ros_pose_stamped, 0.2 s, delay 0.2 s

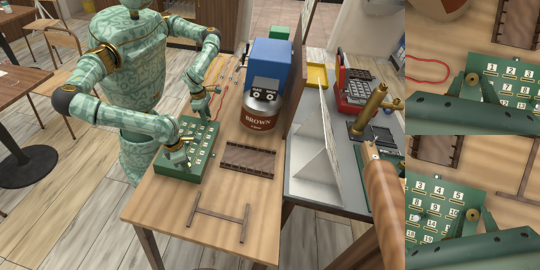R 563 -376 77, 24 18 -95, 61 -79 0, 38. L 512 -102 78, 29 4 -96, 14 -99 0, 39. Base. Camera 859 -847 769, -32 64 -69, 89 45 0
right_pose: {position: {x: 0.5628, y: -0.3757, z: 0.0773}, orientation: {x: -0.936, y: -0.317, z: -0.147, w: 0.048}}
right_gripper: {position: 0.0384}
left_pose: {position: {x: 0.5119, y: -0.1016, z: 0.0779}, orientation: {x: -0.987, y: -0.068, z: -0.148, w: 0.011}}
left_gripper: {position: 0.0386}
base: {forward: 0.0000, left: 0.0000, turn_left: 0.000}

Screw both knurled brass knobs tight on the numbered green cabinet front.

right_pose: {position: {x: 0.5638, y: -0.3745, z: 0.0780}, orientation: {x: -0.947, y: -0.320, z: -0.016, w: 0.002}}
left_pose: {position: {x: 0.5142, y: -0.1014, z: 0.0775}, orientation: {x: -0.998, y: -0.069, z: -0.012, w: 0.000}}
base: {forward: 0.0001, left: 0.0002, turn_left: 0.000}
